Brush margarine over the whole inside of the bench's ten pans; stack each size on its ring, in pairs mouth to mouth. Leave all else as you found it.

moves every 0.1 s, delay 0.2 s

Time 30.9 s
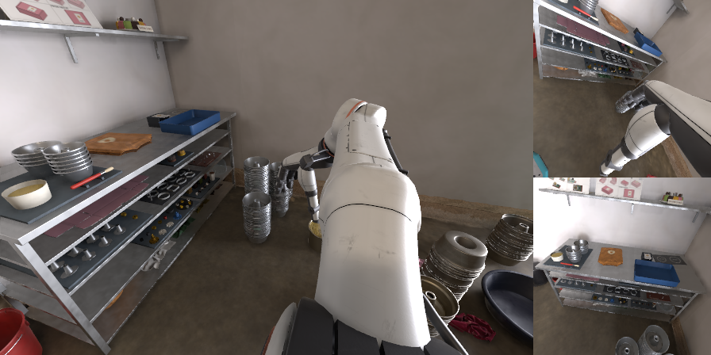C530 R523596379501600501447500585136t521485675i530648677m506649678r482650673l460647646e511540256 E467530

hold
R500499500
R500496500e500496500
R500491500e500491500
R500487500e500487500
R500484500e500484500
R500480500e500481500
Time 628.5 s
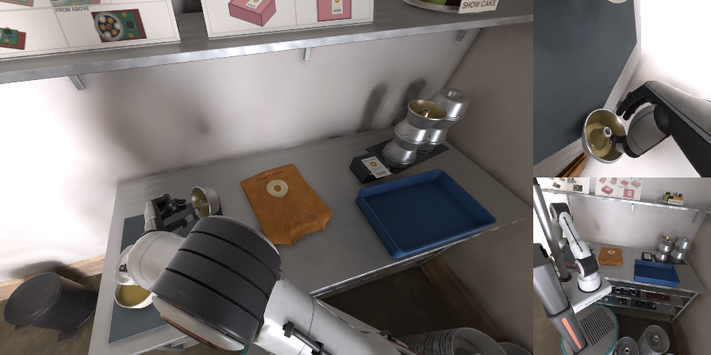C550 R429670356552539576414520547048t521532677i533601678m509602678r486557594l469555585e490559266 E526550

hold
hold
hold
hold
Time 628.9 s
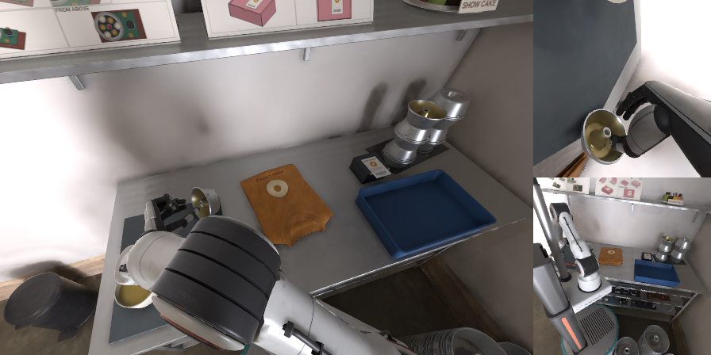C550 R429670356551539576414520547048t521532677i533601678m509602678r486557594l469555585e490559266 E526550

hold
hold
hold
hold
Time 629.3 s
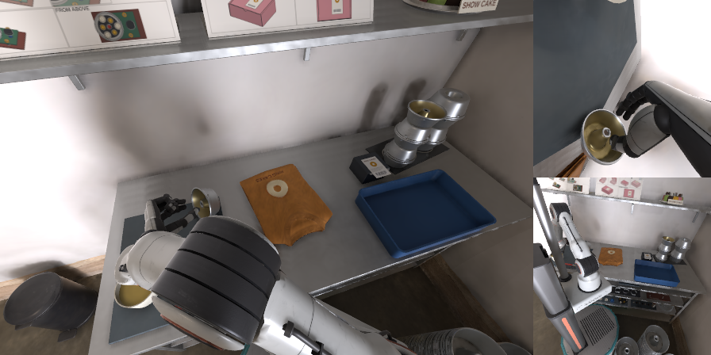C550 R429670356551539576414520547048t521532677i533601678m509602678r486557594l469555585e490559266 E526550

hold
hold
hold
R510494510498505503500t500499500i500501500m500501500
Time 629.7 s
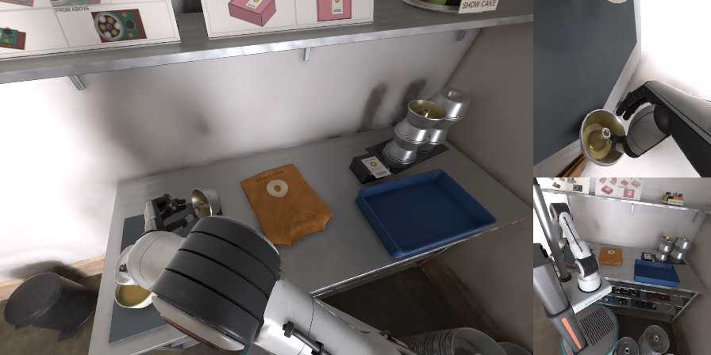C550 R429670356551539576414520547048t521532677i533601678m509602678r486557594l469555585e490559266 E526550

R520488522495510506500t500493500i500507500m500506500
R531482534492515510500t500488500i500512500m500512500
R538478539491519513500t500484500i500516500m500516500
R543475539490521515500t500482500i500517500m500517500
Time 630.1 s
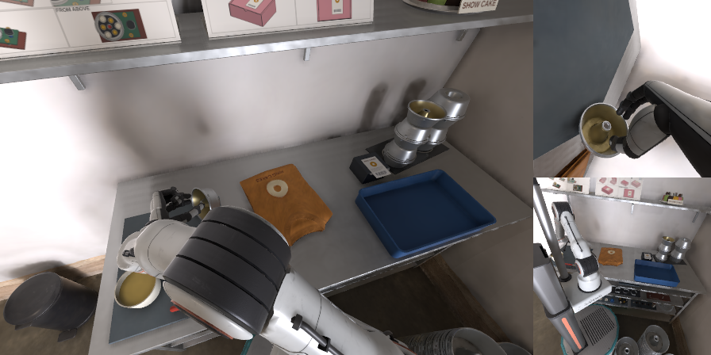C550 R435668362556545569418518555056t521528677i533605678m509605678r486557594l469555585e492557268 E526550

R545474535490522516500t500482500i500517500m500517500
R547475528489522517500t500482500i500517500m500517500
R547477520488522517500t500483500i500514500m500517500
R543481508487521516500t500486499i500510500m500515499
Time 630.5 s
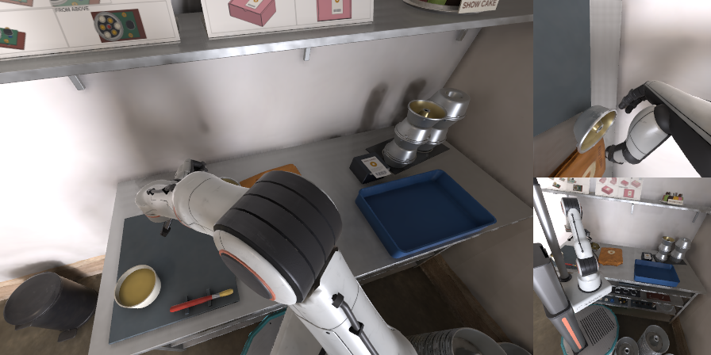C550 R451660375561565545433512574095t521509677i533625679m509625678r486557594l469555585e504551274 E526550

R539485497485520516500t500491500i500506500
R532490486483518516500i500506500m500504500
R526494479481516515500
R517497473480513515500
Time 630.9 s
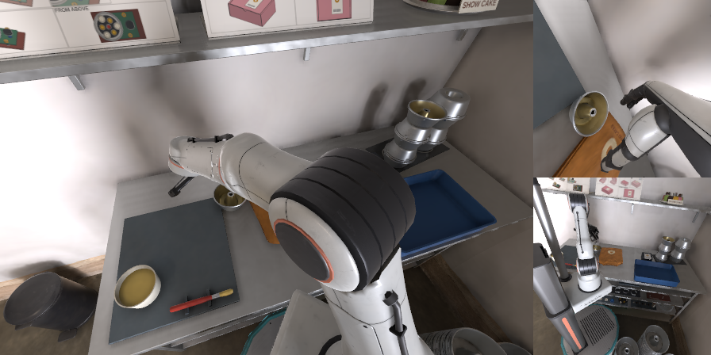C550 R471653377549587508458516590134t521488676i534642679m509645678r486557594l469555585e517545275 E526550

R510499469479510515500
R503500469479507516500
R498501472478506518500
R496502483479503520500
